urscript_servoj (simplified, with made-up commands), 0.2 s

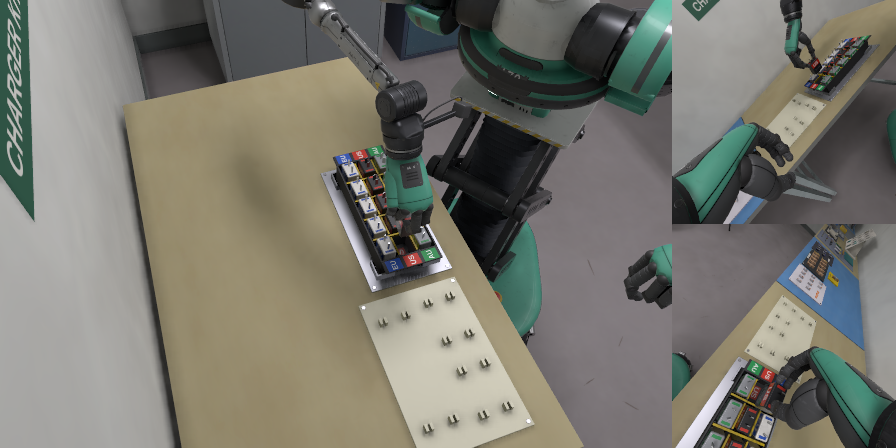R joints 117 36 -106 110 93 -58 23, 454 -14 951, -14 -16 -98, 61 76 -22, 24, tips 15 26 125, 23 65 126, 6 64 125, -10 43 55, -22 42 50. L joints 59 107 -48 115 130 -60 -48, 402 372 1004, 3 -3 -100, -62 78 -5, 13, tips 15 -33 124, 24 -61 126, 6 -61 125, -10 -41 66, -22 -39 60. Torso joints 221. Base. Camera 1029 246 1751, -48 -35 -80, -60 80 0
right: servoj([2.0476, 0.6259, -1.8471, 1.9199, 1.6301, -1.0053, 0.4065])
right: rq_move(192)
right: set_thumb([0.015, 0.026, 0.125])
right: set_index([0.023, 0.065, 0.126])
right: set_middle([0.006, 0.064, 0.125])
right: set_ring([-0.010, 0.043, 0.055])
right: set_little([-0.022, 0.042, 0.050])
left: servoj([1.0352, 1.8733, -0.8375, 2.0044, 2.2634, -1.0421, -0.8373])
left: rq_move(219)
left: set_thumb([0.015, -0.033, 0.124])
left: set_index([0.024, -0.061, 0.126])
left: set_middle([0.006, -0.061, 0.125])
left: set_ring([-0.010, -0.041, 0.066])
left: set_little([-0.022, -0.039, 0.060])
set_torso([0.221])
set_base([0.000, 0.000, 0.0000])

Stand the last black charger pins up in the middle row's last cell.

right: servoj([2.0132, 0.6037, -1.8707, 1.9042, 1.6064, -0.9559, 0.3662])
right: rq_move(232)
right: set_thumb([0.015, 0.039, 0.121])
right: set_index([0.023, 0.059, 0.124])
right: set_middle([0.006, 0.057, 0.123])
right: set_ring([-0.010, 0.043, 0.056])
right: set_little([-0.021, 0.041, 0.051])
left: servoj([1.0328, 1.8712, -0.8410, 2.0035, 2.2626, -1.0390, -0.8392])
left: set_ring([-0.010, -0.041, 0.065])
left: set_little([-0.021, -0.039, 0.060])
set_torso([0.223])
set_base([0.000, 0.000, 0.0004])
